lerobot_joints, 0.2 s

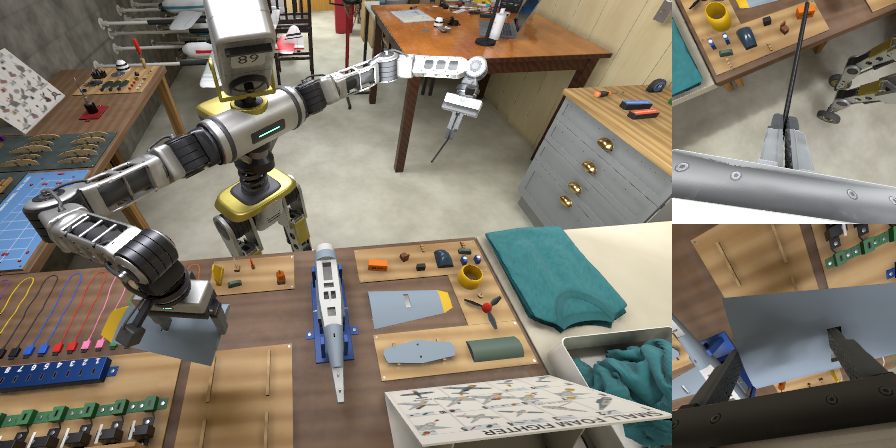R joints 126 73 -113 90 100 -102 67, 414 -443 284, 0 0 -100, -78 -62 0, 97. L joints 118 74 -113 61 128 -99 -89, 434 481 278, 9 -53 -84, -98 -18 0, 5. Torso joints 476. Base. Camera 797 -472 851, -47 51 -72, 74 68 0
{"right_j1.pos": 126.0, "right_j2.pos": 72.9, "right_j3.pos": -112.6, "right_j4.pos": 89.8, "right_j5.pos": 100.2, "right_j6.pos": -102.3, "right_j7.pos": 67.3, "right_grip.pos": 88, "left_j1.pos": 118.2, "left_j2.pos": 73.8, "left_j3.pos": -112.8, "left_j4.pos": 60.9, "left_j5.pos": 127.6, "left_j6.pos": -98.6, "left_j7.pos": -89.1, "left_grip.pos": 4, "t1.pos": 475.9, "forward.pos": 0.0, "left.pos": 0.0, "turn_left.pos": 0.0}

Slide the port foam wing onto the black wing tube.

{"right_j1.pos": 126.0, "right_j2.pos": 73.1, "right_j3.pos": -112.6, "right_j4.pos": 89.8, "right_j5.pos": 100.2, "right_j6.pos": -102.3, "right_j7.pos": 67.2, "right_grip.pos": 88, "left_j1.pos": 118.3, "left_j2.pos": 73.8, "left_j3.pos": -112.7, "left_j4.pos": 61.2, "left_j5.pos": 127.6, "left_j6.pos": -98.5, "left_j7.pos": -88.8, "left_grip.pos": 0, "t1.pos": 475.9, "forward.pos": 0.0, "left.pos": 0.0, "turn_left.pos": -6.0}
